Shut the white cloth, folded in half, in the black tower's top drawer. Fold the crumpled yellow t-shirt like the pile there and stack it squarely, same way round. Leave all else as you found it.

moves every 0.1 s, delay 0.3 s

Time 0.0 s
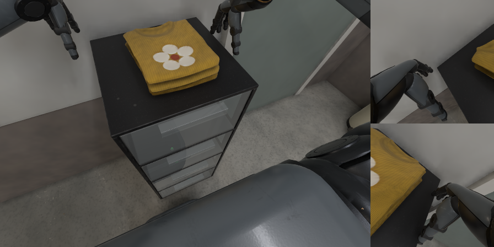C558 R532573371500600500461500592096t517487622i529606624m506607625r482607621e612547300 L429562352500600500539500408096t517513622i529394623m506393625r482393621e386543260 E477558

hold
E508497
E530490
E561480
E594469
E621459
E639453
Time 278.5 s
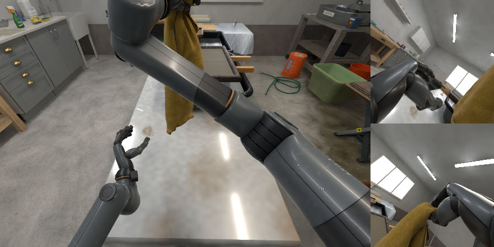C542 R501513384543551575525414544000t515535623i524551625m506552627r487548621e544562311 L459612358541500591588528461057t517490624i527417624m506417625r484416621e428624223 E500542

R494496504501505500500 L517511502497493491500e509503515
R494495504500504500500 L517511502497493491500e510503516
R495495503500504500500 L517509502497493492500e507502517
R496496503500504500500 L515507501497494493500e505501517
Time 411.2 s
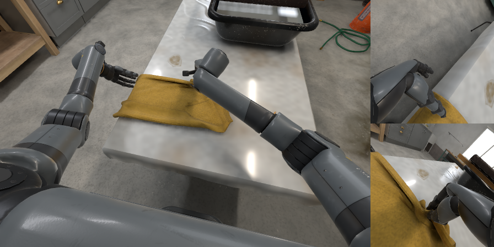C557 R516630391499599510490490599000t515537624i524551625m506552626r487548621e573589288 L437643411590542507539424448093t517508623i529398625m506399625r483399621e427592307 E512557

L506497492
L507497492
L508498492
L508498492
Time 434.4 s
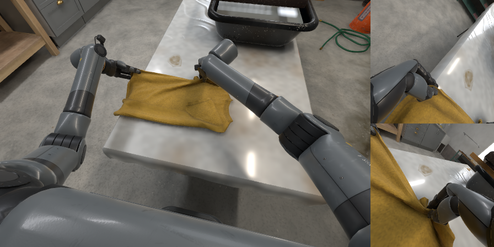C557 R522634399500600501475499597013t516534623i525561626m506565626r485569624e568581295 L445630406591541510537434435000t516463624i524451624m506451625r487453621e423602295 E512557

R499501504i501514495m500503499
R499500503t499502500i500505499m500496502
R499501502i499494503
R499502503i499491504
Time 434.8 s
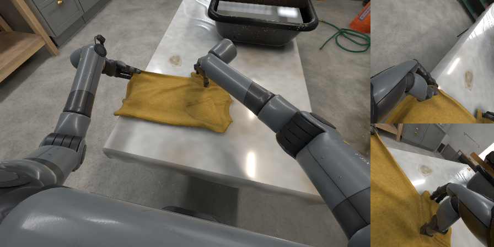C557 R521634400500600501475499597078t517502623i528596622m506596622r484587621e566580295 L445630406591541510537434435000t516463624i524451624m506451625r487453621e423602295 E512557

R499502504m500498500
R499503504i500495501m500498500
R499503503t500502501
R500503503i500498500
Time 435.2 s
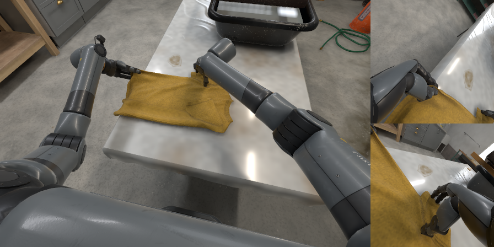C557 R521634402500600500475500597073t516503623i528593624m506591625r484590621e564579296 L445630406591541510537434435000t516463624i524451624m506451625r487453621e423602295 E512557

R500503503
R500503503t501504500
R499504504i500497500m500499500r500497500
R499503504t501510501i500494501m500497500r501493500
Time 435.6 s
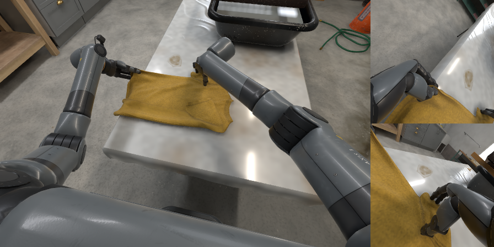C557 R521634403500600500475500597071t516501624i527589625m506589625r484590621e562578297 L445630406591541510537434435000t516463624i524451624m506451625r487453621e423602295 E512557

R499503503t501515500i499491500m500494499r501492500
R499503503t501511500i500494500m500496500
R500504503t501505500r500496500
R500504504t500503500i500497500m500496501r501494500
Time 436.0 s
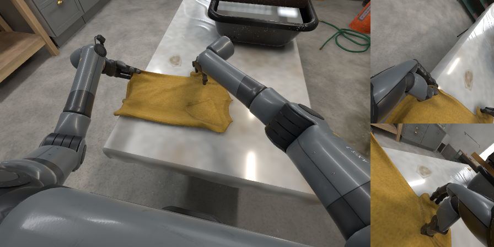C557 R520634405500600500475500597065t517505624i527586625m506587624r484586621e559576298 L445630406591541510537434435000t516463624i524451624m506451625r487453621e423602295 E512557

R499504504t500502500m500496500r501494500
R499503503t500502500i500499500
R500503502i500499500m500498500r500497500
Rr500497500
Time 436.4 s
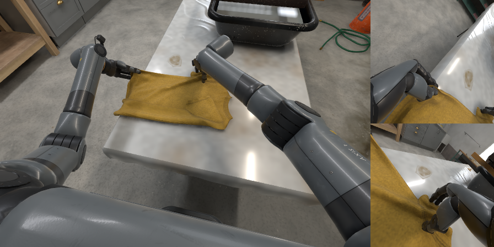C557 R520634406500600500475500597055t517510624i527580625m506582625r485579621e556574299 L445630406591541510537434435000t516463624i524451624m506451625r487453621e423602295 E512557

hold
Rm500499500
hold
hold
hold
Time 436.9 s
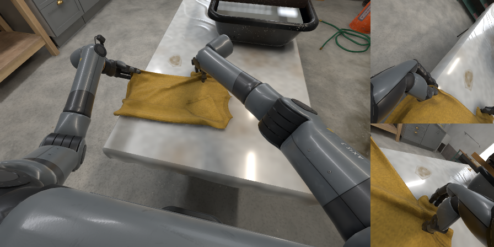C557 R520634407500600500475500597053t517510624i526578625m506579625r485573621e556574299 L445630406591541510537434435000t516463624i524451624m506451625r487453621e423602295 E512557

hold
hold
hold
hold
hold
hold
Rt500501500
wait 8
R501499500500500500500
R501497500
R502491499t500502500r500499500
R502485498m500499500
R503483498t500500499i500504500m500504500r499509500
R502483498t500494500i501510500m500509500r499514500
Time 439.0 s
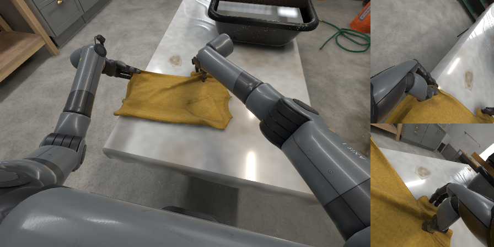C557 R520632406500600500475500597051t517511624i526578625m506579625r485573621e558574298 L445630406591541510537434435000t516463624i524451624m506451625r487453621e423602294 E512557

R502483498t500492500i501511500m500511500r499515500
R502484498r499510500
R502487499
R501491499
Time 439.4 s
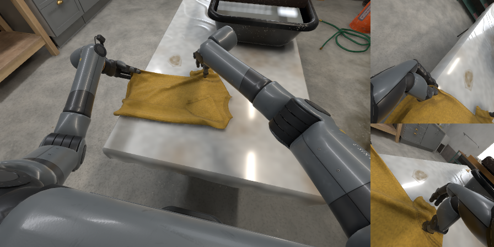C557 R521625405500600500475500597063t517507624i527586625m506586625r484585621e563574298 L445630406591541510537434435000t516463624i524451624m506451625r487453621e423602294 E512557

hold
hold
hold
R500499500
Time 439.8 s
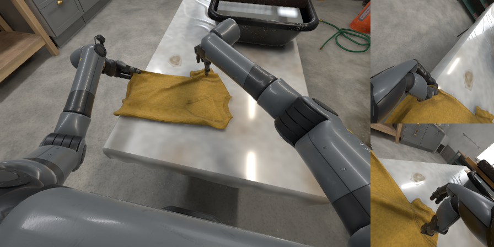C557 R522621405500600500475500597070t517504624i527589625m506590625r484590621e564573299 L445630406591541510537434435000t516463624i524451624m506451625r487453621e423602295 E512557

Re502502501 L500499500e499503500
Re503505501 Le498507501
Re503508501 Le498511501
Re503510502 Le498513501
Re503512502 Le498515502
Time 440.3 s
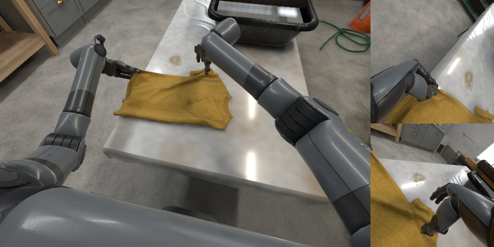C557 R522620405500600500475500597070t517504624i527589625m506590625r484590621e565573299 L445629406591541510537434435000t516463624i524451624m506451625r487453621e423602295 E512557

Re503512502 Le498516502
Re503512502 Le497516503
Re502511502 Le497514503
Re502509502 Le498512503
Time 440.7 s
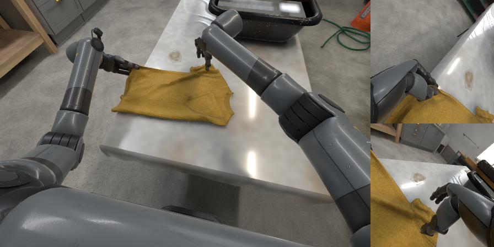C557 R522613405500600500475500597070t517504624i527589625m506590625r484590621e566571300 L445622406591541510537434435000t516463624i524451624m506451625r487453621e422602295 E512557

Re501508501 L500500500e499510502
Le499507502
hold
R500500500
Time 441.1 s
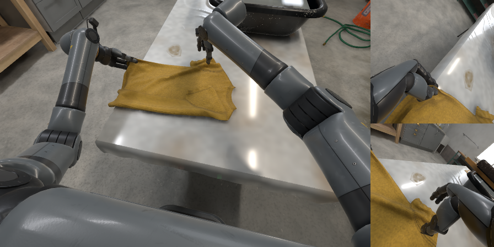C557 R522605405500600500475500597070t517504624i527589625m506590625r484590621e567568300 L445614406591541510537434435000t516463624i524451624m506451625r487453621e421600296 E512557

hold
hold
hold
R499501500t500504500i500496500m500496500r500496500
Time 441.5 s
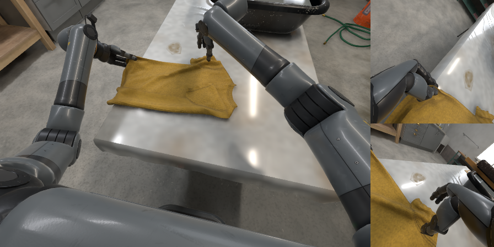C557 R522604405500600500475500597070t517504624i527589625m506590625r484590621e567567301 L445613406591541510537434435000t516463624i524451624m506451625r487453621e421599297 E512557

R498501502t500510500i499490500m500490500r501490500
R498502503t500511500i499488500m500488500r501488500
R498503504t500511500i499488500m500488500r501488500
R497503505t500509500i500495500m500495500r500495500
R497503506t500502500i500495500m500495500r500495500
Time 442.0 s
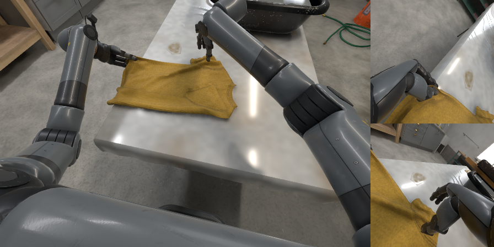C557 R521604406500600500475500597058t517509624i527583625m506584625r484584621e566566301 L445613406591541510537434435000t516463624i524451624m506451625r487453621e421599297 E512557

R496503506t500502500
R497504506t500502500m500498500
R496504506t501514498i499492499m500496499
R496503506t500502500i500499500m500499500
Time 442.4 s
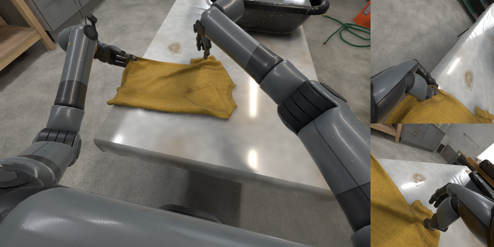C557 R520606408500600500475500597040t517518624i526574625m506575625r485575621e561564302 L445613406591541510537434435000t516463624i524451624m506451625r487453621e421599297 E512557

R497503505i500501500m500501500
R498502505m500502500
R498502503m500501500
R498501503i500501500
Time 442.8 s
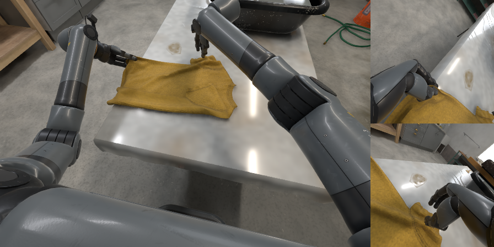C557 R518607411500600500475500597030t517525623i526570624m506572624r485573621e555562303 L445613406591541510537434435000t516463624i524451624m506451625r487453621e421599297 E512557

hold
hold
hold
R501502500
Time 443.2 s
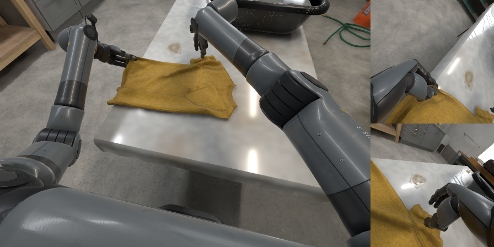C557 R517608412500600500475500597036t517520624i526573625m506573624r485573621e551560303 L445613406591541510537434435000t516463624i524451624m506451625r487453621e421599297 E512557

R500503500
R499505500
R500506501
R500507501
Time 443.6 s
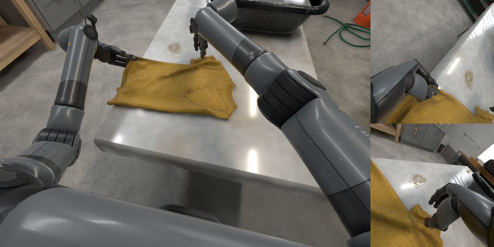C557 R518609412500600500475500597036t517520624i526573625m506573624r485573621e551560303 L445613406591541510537434435000t516463624i524451624m506451625r487453621e421599297 E512557

R500508500
R499510500499499500500e488494498
R498508501e483489498
R497502503501500500500e493489499
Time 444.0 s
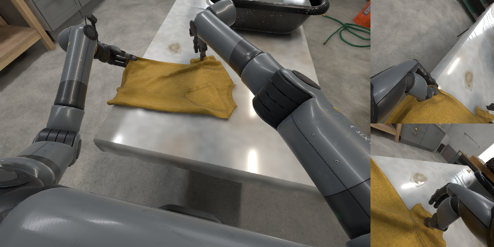C557 R517612412500600500475500597036t517520624i526573625m506573624r485573621e548560302 L445613406591541510537434435000t516463624i524451624m506451625r487453621e421599297 E512557

R500504501e505492502
R504507498e506496502
R504507498e501500501
Re499500501
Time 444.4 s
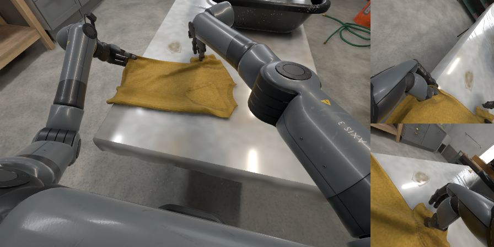C557 R517613413500600500474500597036t517520624i526573625m506573624r485573621e544556302 L445612406591541510537434435000t516463624i524451624m506451625r487453621e421599297 E512557

R499501500
hold
hold
hold
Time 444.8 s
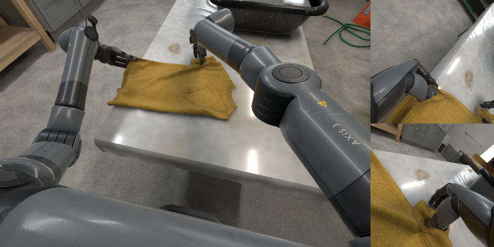C557 R518617413500600500474500597036t517520624i526573625m506573624r485573621e545556303 L445614406591541510537434435000t516463624i524451624m506451625r487453621e421599296 E512557

R500500499
R500501499
R500503499
R501504499
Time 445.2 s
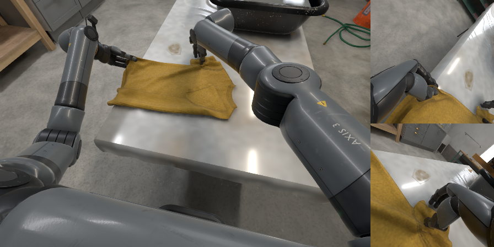C557 R518617413500600500474500597036t517520624i526573625m506573624r485573621e546556303 L445614406591541510537434435000t516463624i524451624m506451625r487453621e421599296 E512557

R501504499
hold
R500504500 L500501500
hold
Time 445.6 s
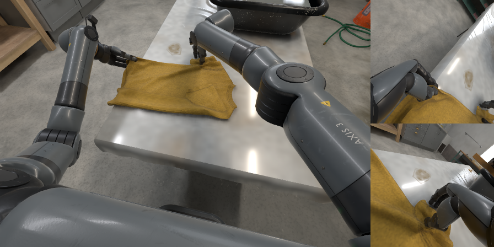C557 R518618412500600500474500597036t517521624i526573625m506573624r485573621e548556303 L445614406591541510537434435000t516463624i524451624m506451625r487453621e421599297 E512557

Rt500498500
R500505500
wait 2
R500504500t500503500i500496500m500496500r500495500
R500504499i500495500m500495500
R501503498t500504500r500494500
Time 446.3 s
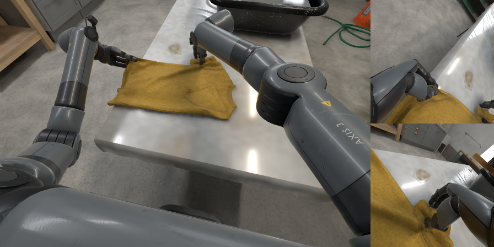C557 R518618412500600500474500597035t517521623i526573625m506573624r485573621e548557303 L445614406591541510537434435000t516463624i524451624m506451625r487453621e421599297 E512557

R501503497i500495500m500495500r500494500
R501503497t500503500i500495500m500495500r500494500
R501504497i500495500m500495500r501494500
R501504497t500502501i500495500m500495500r501494500
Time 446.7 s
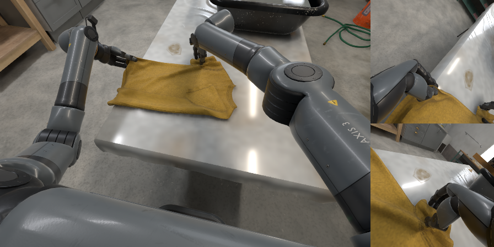C557 R518618412500600500474500597028t517524623i525568625m506569624r486568621e554556304 L445614406591541510537434435000t516463624i524451624m506451625r487453621e421599297 E512557

R501504497t500502501i500495500m500495500r501494500
R501504497t500502501i499495500m500495500r501494500
R501504497t500503500i499494500m500495500r501494500
R501504497t500503500i499494500m500495500r501494500
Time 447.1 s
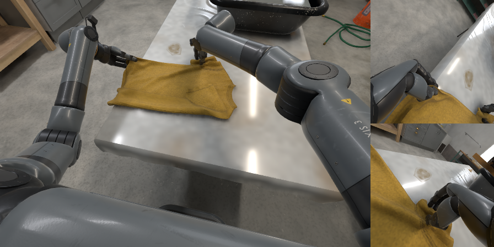C557 R518618410500600500474500597017t516529623i525562625m506563625r486560621e558556304 L445614406591541510537434435000t516463624i524451624m506451625r487453621e421599297 E512557

R501505496t500503500i499494500m500495500r501494499
R502504497t501503501i499494500m500495500r501494499
R501504498t501502501i499494499m500495500r500495500
Rt500503501i499493499m500494500
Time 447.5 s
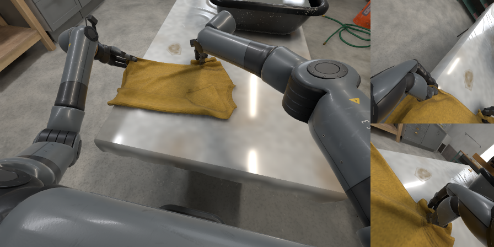C557 R518618409500600500474500597006t516534623i524556625m506557625r487553622e562555304 L445614406591541510537434435000t516463624i524451624m506451625r487453621e421599296 E512557

Rt500505500m500494499
Rt501505499m500497498
Rt503521493i499486495m500492496
Rt505534484i498478490m500488494
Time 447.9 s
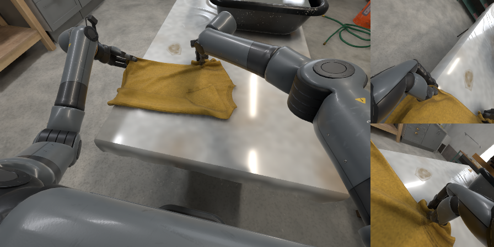C557 R519618409500600500474500597001t516536624i524553626m506553626r487548621e562555304 L445614406591541510537434435000t516463624i524451624m506451625r487453621e421599297 E512557

Rt506540479i498474487m500486493
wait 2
R501500500501500500500
R501499500502501501500
R501497501503501501500
